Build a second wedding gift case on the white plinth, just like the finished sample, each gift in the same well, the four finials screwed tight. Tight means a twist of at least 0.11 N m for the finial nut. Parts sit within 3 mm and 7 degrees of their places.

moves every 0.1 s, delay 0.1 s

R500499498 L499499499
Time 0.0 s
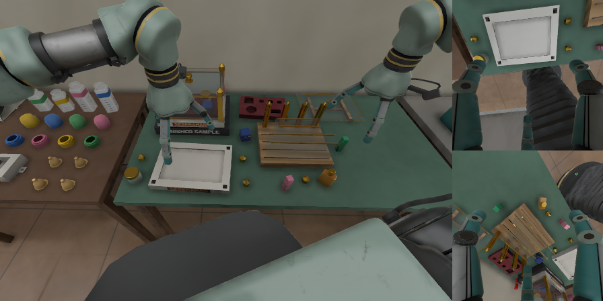C552 R593596353500600500406500465142t500418647i571541647m429541647e630536293 L470593334500600500594500535142t500582647i571459647m429459647e410540298

B501499498
B502498491
R500499499 B504495482
B505492472
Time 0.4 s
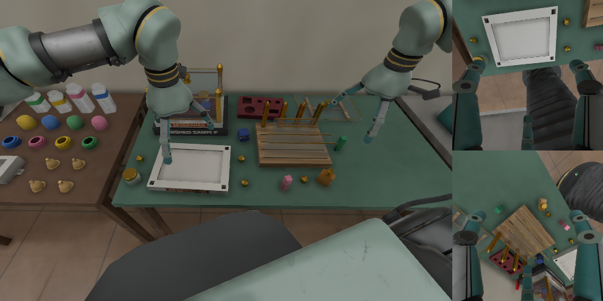C552 R594596353500600500406500466142t500418647i571541647m429541647e630536293 L471593334500600500594500535142t500582647i571459647m429459647e410540298

B507490464
B509488456
B511485448
B512483440
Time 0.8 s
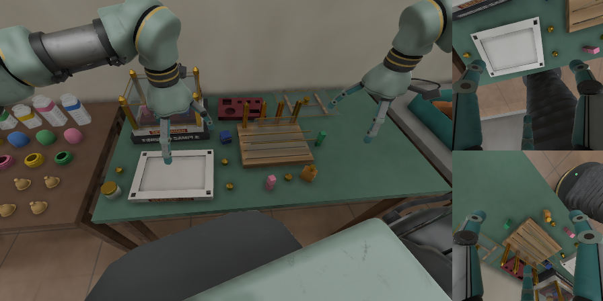C551 R597595349500600500405500468142t500418647i571541647m429541647e630535289 L473592333500600500595500533142t500582647i571459647m429459647e410539297

B513481434
L501499498 B514479428
R500499498 B515478424
B516477420
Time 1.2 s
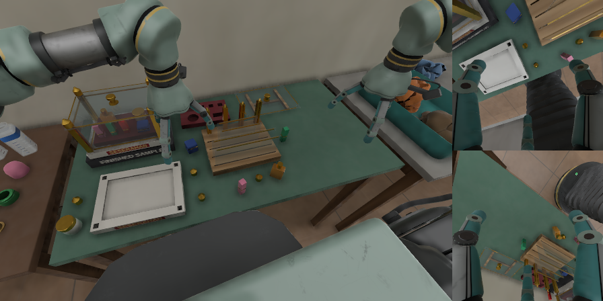C552 R593595355500600500405500468142t500418647i571541647m429541647e625535296 L469592340500600500595500532142t500582647i571459647m429459647e405539302

B516476417
B516476415
B516476415
B516476416
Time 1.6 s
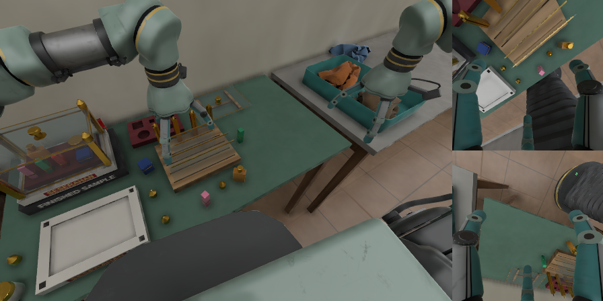C551 R606590350500600500405500469142t500418647i571541647m429541647e637530291 L482587336500600500595500532142t500582647i571459647m429459647e418534298

B516476417
B516477419
B515478423
B514479428
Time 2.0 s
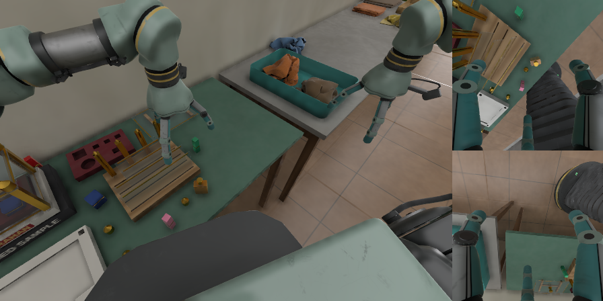C552 R598591351500600500405500468142t500418647i571541647m429541647e629531292 L474588335500600500595500532142t500582647i571459647m429459647e410535298

B513480433
B512482439
B511485446
B510487453
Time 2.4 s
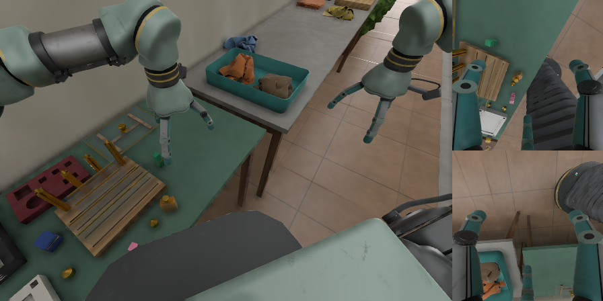C552 R597595352500600500405500468142t500418647i571541647m429541647e630535292 L473592336500600500595500532142t500582647i571459647m429459647e410539300

B508490462
B506492471
B504494480
B502497489
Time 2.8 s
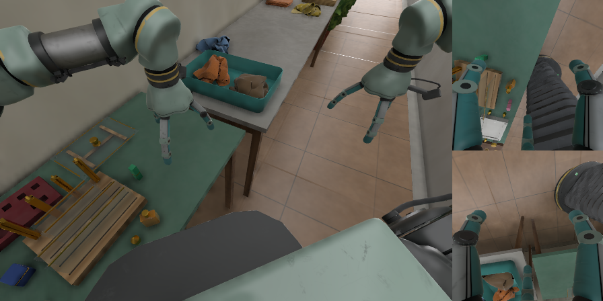C552 R594591355500600500406500466142t500418647i571541647m429541647e629531295 L470588338500600500594500534142t500582647i571459647m429459647e409535301

hold
hold
hold
hold
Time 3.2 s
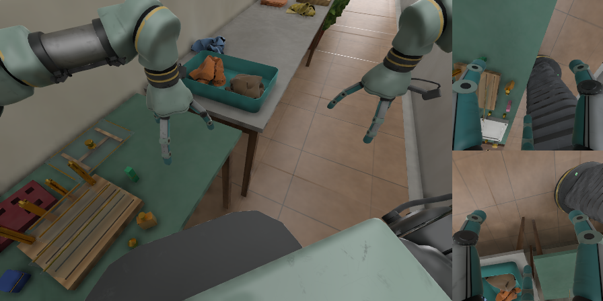C552 R592591356500600500406500466142t500418647i571541647m429541647e629531296 L469588337500600500594500535142t500582647i571459647m429459647e409535302

hold
hold
hold
hold
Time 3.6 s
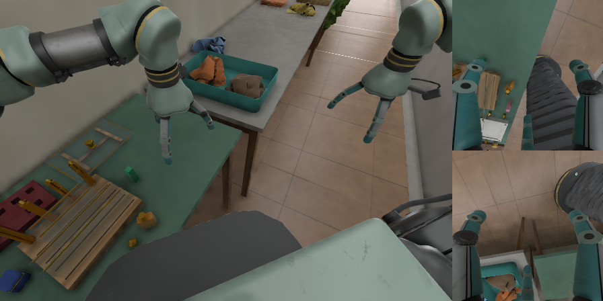C552 R593591356500600500406500466142t500418647i571541647m429541647e629531296 L469588337500600500594500535142t500582647i571459647m429459647e409535302

R493498494 L492500497500498500500
R485498488 L483502495500496500500
R469497476 L465505491500491500500
R453495465 L448508488500486500500
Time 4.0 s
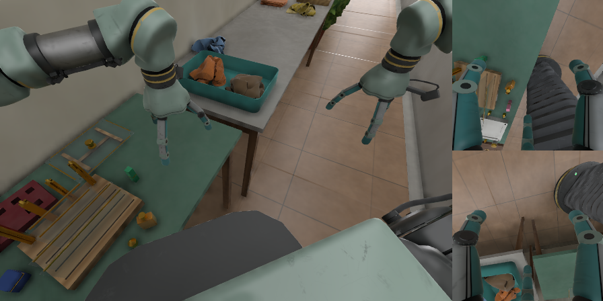C552 R590591354500600500406500466142t500418647i571541647m429541647e629531296 L467588337500600500593500537142t500582647i571459647m429459647e408535301

R439494455 L430511484500482500500
R431493449 L419514481500479500500
R431494448 L413515480500477500500
R435495450 L411515479500476500500e440516447
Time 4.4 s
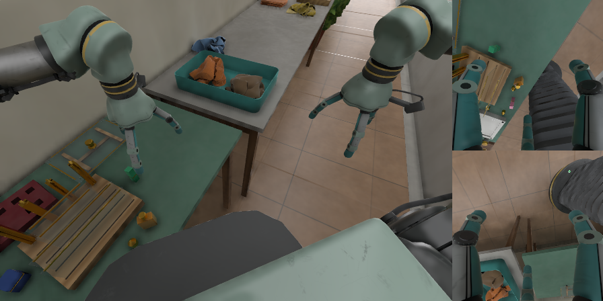C552 R572589342501600501406501466142t500418647i571541647m429541647e627528297 L446592333500600500584500554142t500582647i571459647m429459647e392538293

R448496459 L410515479500476500500e444516443
R462497470 L410515479500476500500
R477498482 L410515479500476500500
L410515479500476501500
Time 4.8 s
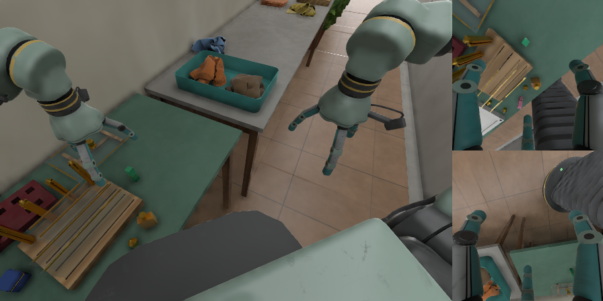C552 R557588330501600500406501466142t500418647i571541647m429541647e621518303 L418597327501600500567499574142t500582647i571459647m429459647e375542276

L410515479500476501500
L410515479500476501500
L410515479500476500500
L410515479500476500500
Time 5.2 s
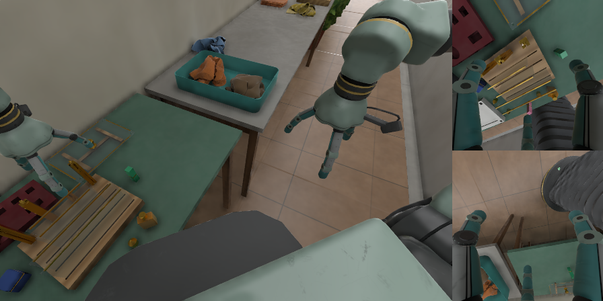C552 R555588329500600500406500466142t500418647i571541647m429541647e619516304 L390602321501600500546500589142t500582647i571459647m429459647e363545258

L410515479500476501500
L411516479500477501500
L415518480500478501500
L422523481500479501500
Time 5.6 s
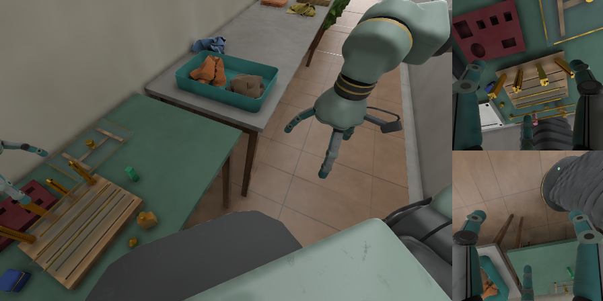C552 R555588329500600500406500466142t500418647i571541647m429541647e620517305 L362607315501600500522500598142t500582647i571459647m429459647e359548246

L433537484500482501500
L444553487500485501500
L455564489500488501500
L465567491500491501500
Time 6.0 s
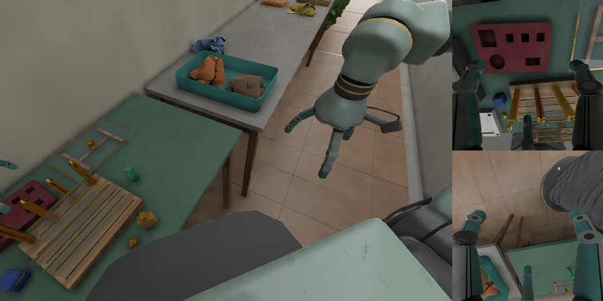C552 R555588329500600500406500466142t500418647i571541647m429541647e620517305 L341619310501600500503500600142t500582647i571459647m429459647e358552242

L475556493501493501500
L483541495
L491523497501497501500
L496511498
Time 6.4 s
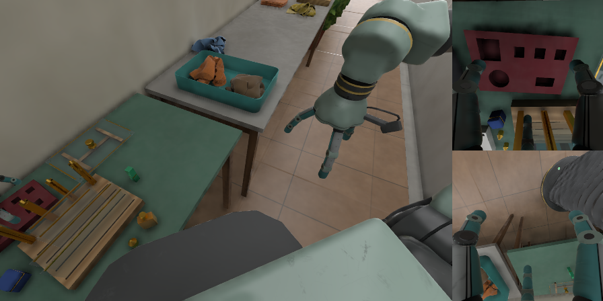C552 R555588329500600500406500466142t500418647i571541647m429541647e620517304 L333636308501600500495500600142t500582647i571459647m429459647e360561245

hold
hold
hold
hold
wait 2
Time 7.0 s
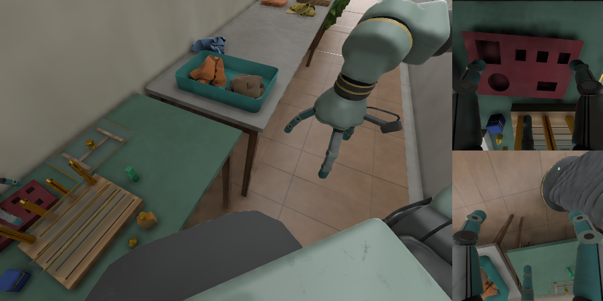C552 R555588329500600500406500466142t500418647i571541647m429541647e620516304 L332638308500600500495500600142t500582647i571459647m429459647e360563245

R501499498 L501498499
hold
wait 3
L501506500
L501515501500501500500
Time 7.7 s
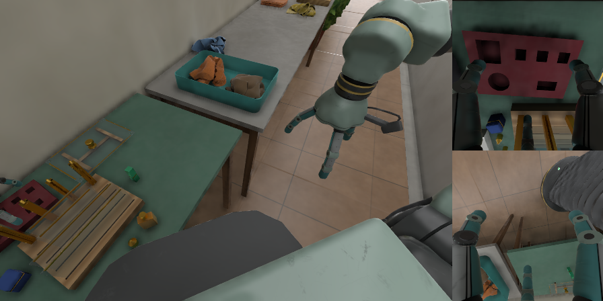C552 R555588328500600500406500466142t500418647i571541647m429541647e620517304 L332638308500600500494500600142t500582647i571459647m429459647e360563245

L501526501
L501533501
L501532500
L501526500
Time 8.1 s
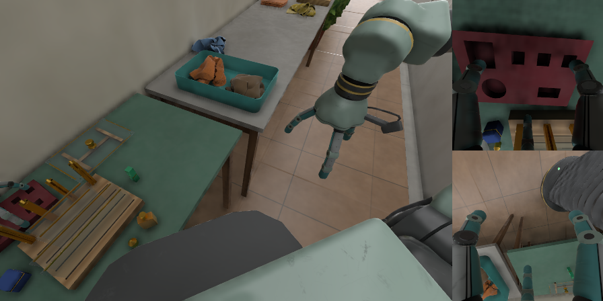C552 R555588328500600500406500466142t500418647i571541647m429541647e620517304 L333645309500600500495500600142t500582647i571459647m429459647e361566247

L500515499
R501499499
hold
Lt500496500i496502500m504502500
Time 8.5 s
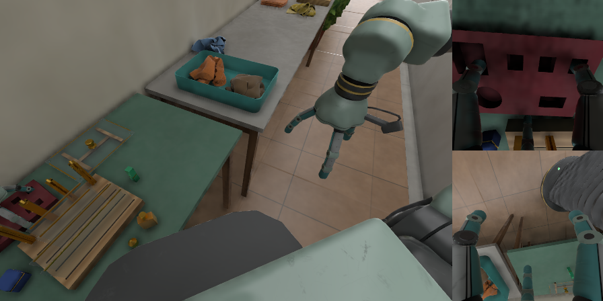C552 R555588328500600500406500466142t500418647i571541647m429541647e620517304 L333651309500600500495500600142t500582647i571459647m429459647e362570249

Lt500488500i489506500m511506500
Lt500488500
Li491506500m509506500
Lt500505500i503500500m509505499
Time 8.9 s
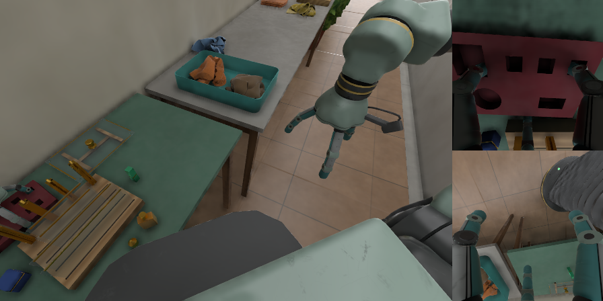C552 R555588329500600500406500466142t500418647i571541647m429541647e620517304 L333651308500600500495500600130t500574646i564461646m439465647e362570249

L500492499t500496503i490508503m508505502
L500485499t500486504i479514504m516509503
L500478499t500475504i469518503m521512503
L501476500t500477503i472517502m522513501
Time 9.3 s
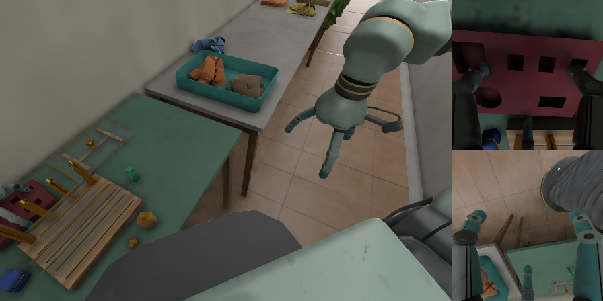C552 R555588328500600500406500466142t500418647i571541647m429541647e620517304 L332649308500600500495500600127t500575647i562463647m442467648e362569248

L501481499i473518502m523513501
Li474520502
hold
hold
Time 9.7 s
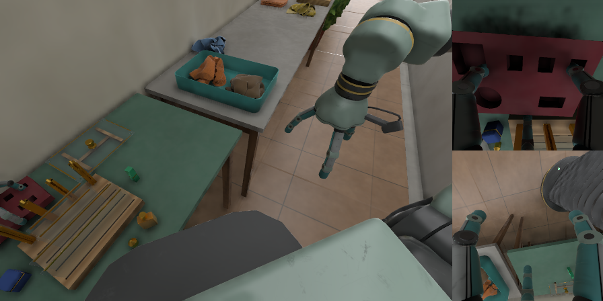C552 R555588329500600500406500466142t500418647i571541647m429541647e620517304 L332644308500600500495500600126t500574648i562462647m442467648e361566247

hold
L501491497500498500500
L502481494500496500500t500480503i474521502m523514501
L503463489500493500500
L505446485500489500500
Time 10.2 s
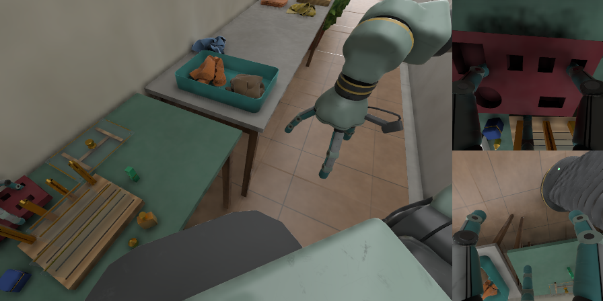C552 R555588328500600500406500466142t500418647i571541647m429541647e620517304 L333641308500600500493500600126t500574647i562462647m443467648e360565246

L506430481500485500500
L507419478500483500500i474522502m522514501
L508415477500482500500
L508416476500481500500
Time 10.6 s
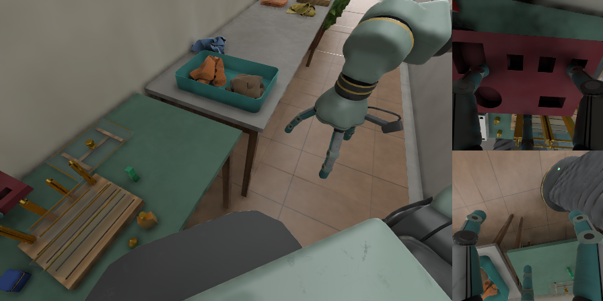C552 R555588328500600500406500466142t500418647i571541647m429541647e620517304 L334620302500600500478500598126t500575647i562463647m443467648e357556237

L509427474500479500500
L511439469500475499500
L514452461500468499500
L517461453500461499500t501479503i474522502m520514501
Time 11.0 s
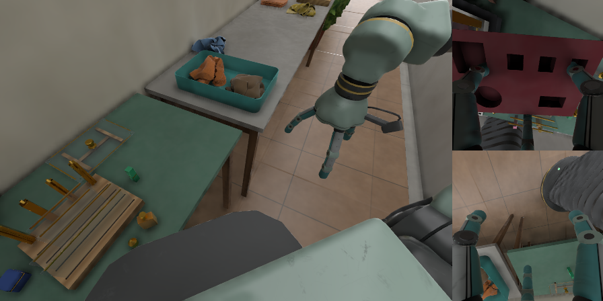C552 R555588329500600500406500466142t500418647i571541647m429541647e620517304 L337598294500600501456499590126t500575647i562463647m443467648e355546227

L518470446499456500500
L519478443499453500500
L520487442499452499500
L520493442500452499500
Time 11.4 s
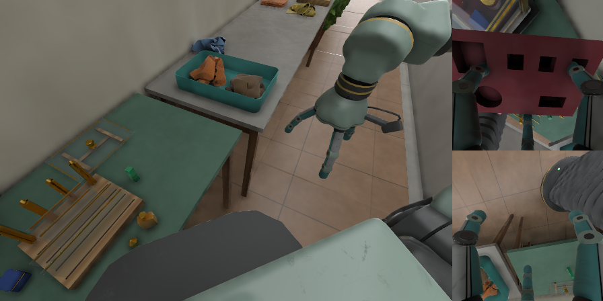C552 R555588329500600500406500466142t500418647i571541647m429541647e620517304 L342589278499600501420499560126t500575647i563464647m443468648e355545213

L521497441500452499500
L521499441500452500500t501479503i475522501
L521499441499451500500
L520500441499451499500
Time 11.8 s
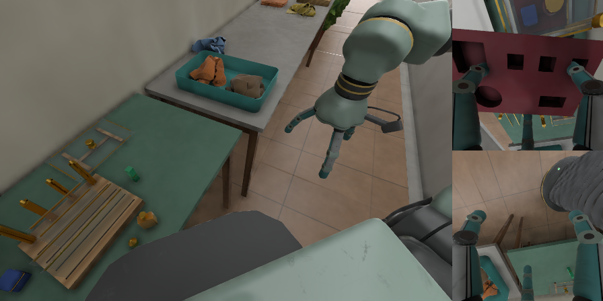C552 R555588329500600500406500466142t500418647i571541647m429541647e620517304 L349588260499600501401499512126t500576647i563464647m443468648e359547195

L520500442500451499500t501478503m519514500
L520500442500452499500e526513447
L521500442500452500500e528512448
L521502442499452499500t501478503i475522501m518513500e531512449
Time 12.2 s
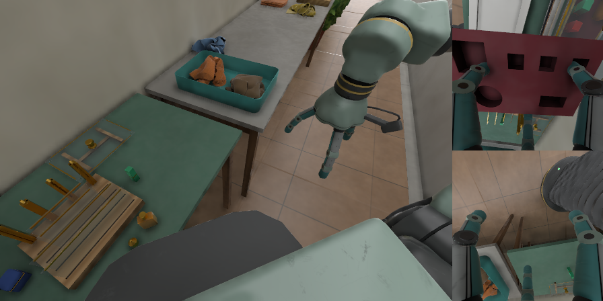C552 R555588329500600500406500466142t500418647i571541647m429541647e620517305 L355588242500600501408500461126t500576647i563465647m443469648e365550178

L521511442499452499500t501478503e537510446
L520521443499452499500t501478503e541514448
L519537446500455500500t501477504m517513501
L517550451500459500500t501477504
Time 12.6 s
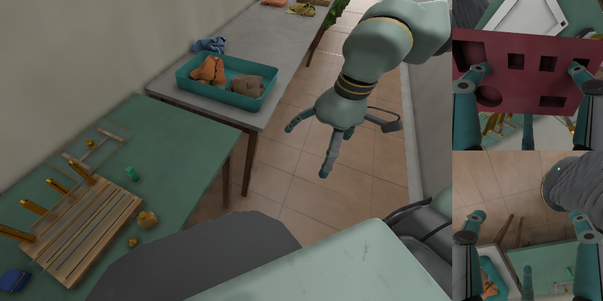C552 R555588329500600500406500466142t500418647i571541647m429541647e620517305 L361592225500600500440500420126t500577647i563465647m443469648e376554162

L516564456500464500500t501477504
L514574461500467499500t501477504
L514580464500470499500t502477504i476522502m517512501e549539472
L513580466500471500500t502477504m516512501e545526476
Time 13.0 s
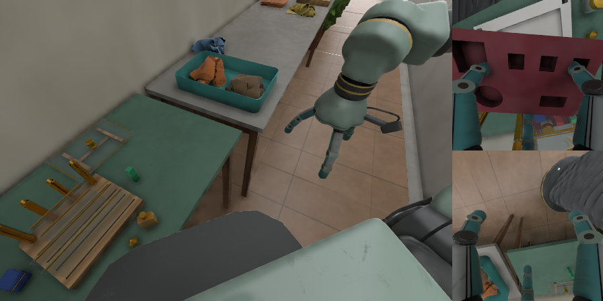C552 R555588329500600500406500466142t500418647i571541647m429541647e620517305 L365612211500600500476500403126t500577647i562465647m443469648e391565149

L512571470500475500500t502477504e537513480
L510559475500480500500t502477504e527503485
L507545483500486500500t502477504e515498491
L504532490t502477504m515512501e506495495
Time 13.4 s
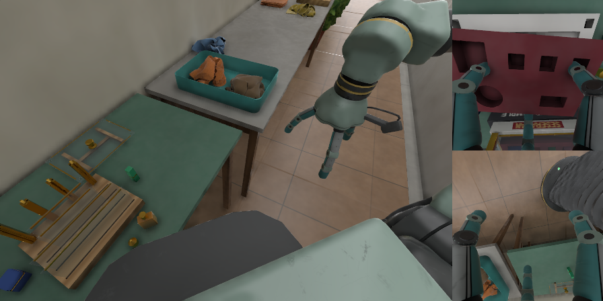C552 R555588329500600500406500466142t500418647i571541647m429541647e620517305 L368634202500600500502500400126t500577647i562465647m443469648e403571143

L502519495t502477504e501495498
L501509498t502477504i476523502e499496499
Lt502477504
Lt502476504i476523501
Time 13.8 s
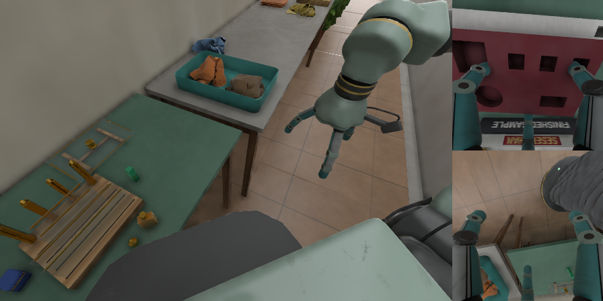C552 R555588329500600500406500466142t500418647i571541647m429541647e620517305 L369641200500600500507500400126t500577647i562465647m443469648e405570141

Lt502476504m514512501
Lt502476504
Lt502476504
Lt502476504
Lt502476504i477524501m514511501
L500500500t502476504
Lt502476504m513511501
Lt502476504
L500499500t502476504
Lt502476504
Lt502476504
Lt502476504m512511501
L501500501501500500500t502476504
L501502502501499500500t502476504e499498500
L501504503502499500500t502476504e499498500
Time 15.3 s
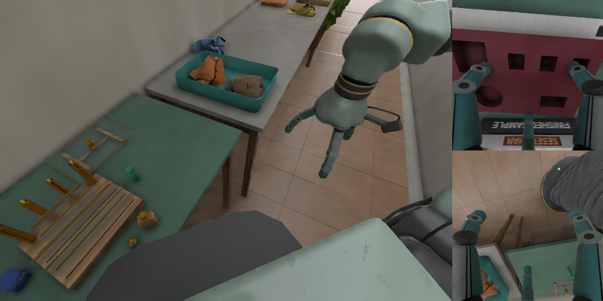C552 R555588329500600500406500466142t500418647i571541647m429541647e620517305 L369641201500600500506500400126t500577647i562465647m443470648e404570141

L500505502t502476504e496494501
L500506501t502476504e497495500
L500505500t502476504e496494501
L501504499t502476504e497495501
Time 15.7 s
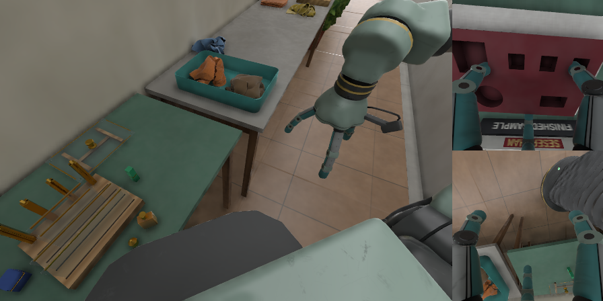C552 R555588329500600500406500466142t500418647i571541647m429541647e619517305 L369643201500600501507501400126t500577647i562465647m443470648e403569142

Lt502475504e498495500
Lt502475504m511511501
L500500500t502475504
Lt502475504
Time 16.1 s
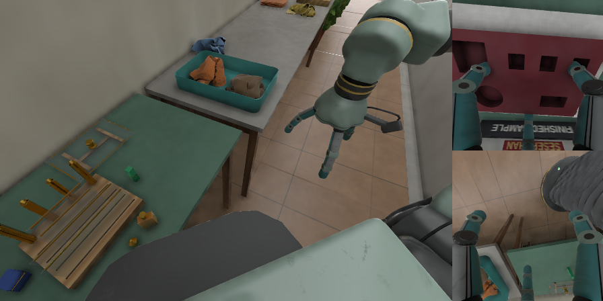C552 R555588329500600500406500466142t500418647i571541647m429541647e620517305 L369644201500600502507501400126t500577647i562465647m442470648e403567142

Lt502475504
Lt502475504
Lt502475504
L500501500t502475504e497496501
L500502500t502475504e496494501
Lt502475504e495491501
Lt501488503i488511502m505506501
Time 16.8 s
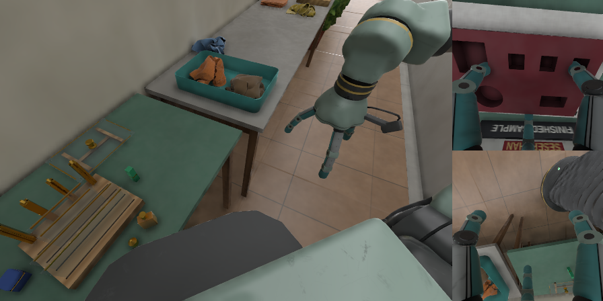C552 R555588329500600500406500466142t500418647i571541647m429541647e619517305 L369645201500600502507502400126t500577647i562465647m442470648e402567142

Lt500501500i500500501m501500500
Lt500501500i501499500m499499500
L501500499t500502500i503499500m498499500
Lt500503500i503499500m497498500
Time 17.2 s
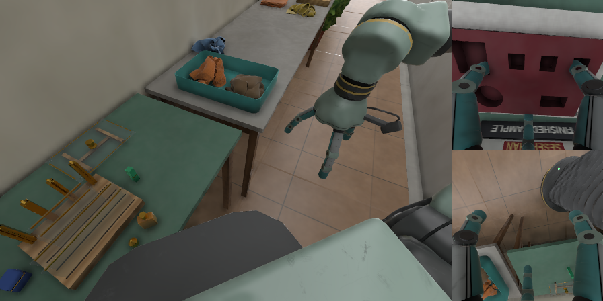C552 R555588329500600500406500466142t500418647i571541647m429541647e619517305 L369645201500600502507502400132t500580646i565464647m440468648e401565142

Lt500505500i506496500m491494500
Lt500503500m491493500
Lt500500501m493494499
Lt500497501
Lm499498499
Li500500499
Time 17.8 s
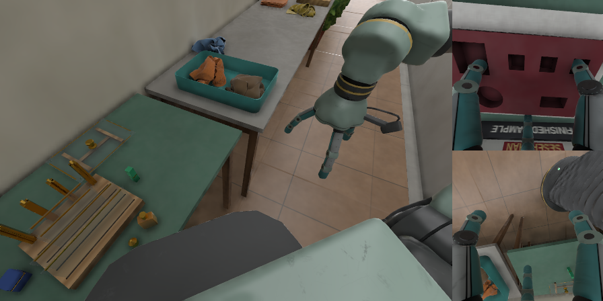C552 R555588329500600500406500466142t500418647i571541647m429541647e619517305 L369645201500600502507502400142t500581647i570460647m431461647e401565142

hold
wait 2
L500494499
L499487499
L499475499
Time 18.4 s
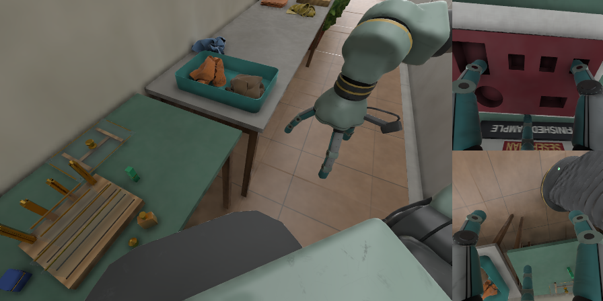C552 R555588329500600500406500466142t500418647i571541647m429541647e619517305 L369644201500600502507502400142t500581647i570460646m430460647e401565142

L500467499
L500468500
L501474499
L500484500
